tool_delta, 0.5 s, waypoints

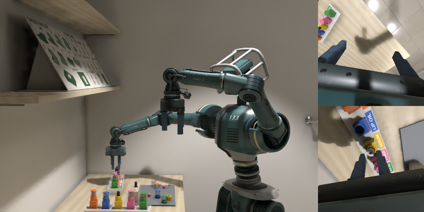R -249 512 2116, 0 100 1, 99 0 -15, 25. L 52 196 1434, 0 100 0, 48 0 -88, 110. Base. Camera 1485, 0 7 100, 100 0 0

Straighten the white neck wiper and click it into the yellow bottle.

R500500496500500494509 L500500500500500500500 B500500500
